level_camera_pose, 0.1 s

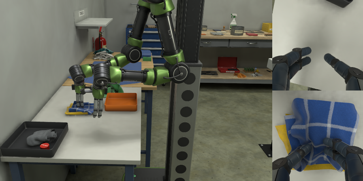R -331 651 1397, 0 100 -1, 10 -1 -100, 23, tips 0 -21 145, 12 19 147, -12 20 147. L -188 553 1099, -12 99 0, -23 -3 97, 26, tips 0 22 146, 12 -22 147, -12 -21 147. Base. Camera 686, 0 37 93, 100 -1 0
R417663599500600499510499400023t500500500i500500500m500500500 L453638525488599500477497597026t500500500i500500500m500500500 B500500500

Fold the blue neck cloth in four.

R417664599500600499510499401023i500501500
